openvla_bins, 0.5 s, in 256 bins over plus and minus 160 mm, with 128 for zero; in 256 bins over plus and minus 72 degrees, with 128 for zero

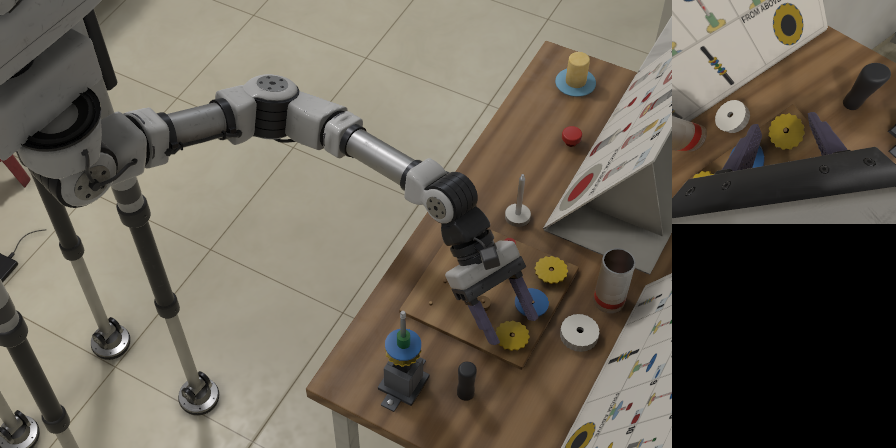R 274 157 1731, 44 88 16, -83 47 -29, 66. Camera 1528, -5 -61 -79

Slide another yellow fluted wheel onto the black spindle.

130 136 137 128 128 128 108
